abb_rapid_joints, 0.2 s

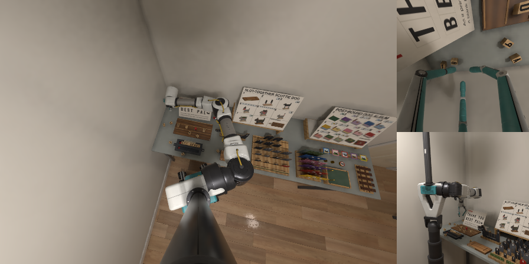R joints 78 16 -99 74 70 -58 -44, 739 24 96, 30 18 -94, -33 94 7, 39, tips 0 -27 200, 22 13 199, -22 13 199. Torso joints 485. Base. Camera 32 -22 1144, 34 -11 -93, -31 -95 0
MoveAbsJ [78.0,15.9,-98.6,74.0,69.7,-58.1,-44.0], vmax, fine, tool0;
g_MoveTo 39.5;
Set_thumb [0.0,-26.6,199.8];
Set_index [22.4,13.2,199.4];
Set_middle [-22.4,12.9,199.1];
Set_torso [485.4];
Set_base [0.0,0.0,0.0];

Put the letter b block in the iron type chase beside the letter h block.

MoveAbsJ [75.2,12.8,-98.1,63.1,71.6,-54.2,-51.5], vmax, fine, tool0;
g_MoveTo 39.6;
Set_index [22.5,13.3,199.3];
Set_middle [-22.5,13.0,199.0];
Set_base [0.0,-0.1,0.0];
